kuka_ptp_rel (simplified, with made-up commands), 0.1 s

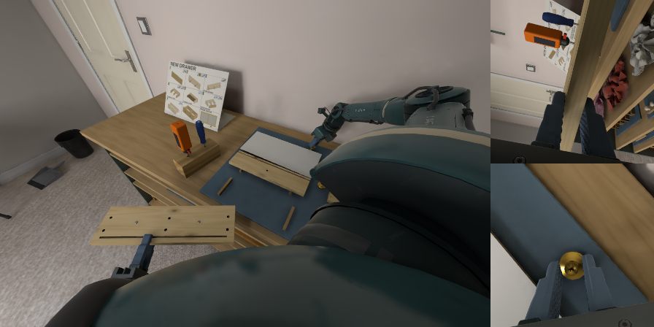R joints 70 87 -104 59 -61 44 -29, 359 -706 37, 31 -5 -95, -17 -99 -1, 23. L joints 43 45 -108 113 -79 -54 34, 385 43 74, 77 -64 1, 1 0 -100, 18. Torso joints 469. Base. Head -40 46. Camera 91 -52 548, 53 -45 -72, -64 -77 0

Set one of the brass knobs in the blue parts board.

R: GRIP(0.3)
L: GRIP(0.6)
